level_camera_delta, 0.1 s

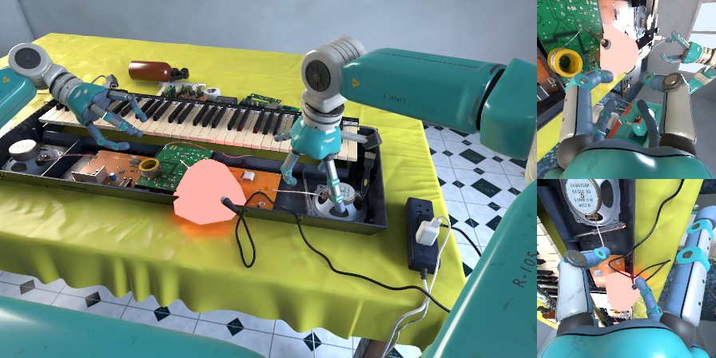R 74 402 471, -8 99 12, -84 0 -54, 52, tips 0 -38 123, 94 0 111, 0 28 124, -95 0 110. L -268 388 581, 83 50 -25, 54 -61 57, 50, tips 0 32 123, 32 0 124, 0 -31 124, -32 0 123. Camera 559, 1 66 75, 100 -2 0

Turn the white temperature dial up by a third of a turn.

R506507504494516498483t500512500i502500498m500493500r499500498 L500501500500500500501t500500500i500500500m500500500r500500500
